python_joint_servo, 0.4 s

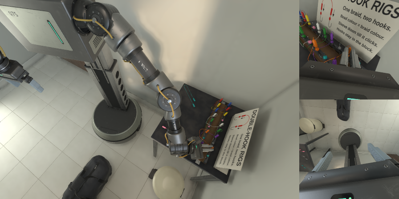R joints 114 4 -92 136 -72 17 -135, 313 -48 1188, 0 0 -100, 0 -100 0, 110. L joints 30 52 -74 39 -42 -67 0, 287 820 845, -27 90 -33, 96 29 0, 8. Torso joints 889. Base. Camera 524 557 1689, -47 -15 -87, -25 97 -3
right.servo_j([1.996, 0.070, -1.601, 2.378, -1.256, 0.290, -2.364])
right.gripper.move(0.110)
left.servo_j([0.530, 0.912, -1.283, 0.681, -0.740, -1.167, -0.008])
left.gripper.move(0.008)
torso.move(0.889)
base.move(0.000, 0.000, 0.000)

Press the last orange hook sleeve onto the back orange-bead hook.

right.servo_j([1.997, 0.069, -1.601, 2.376, -1.257, 0.291, -2.365])
left.servo_j([0.530, 0.926, -1.274, 0.708, -0.757, -1.165, 0.001])
left.gripper.move(0.005)
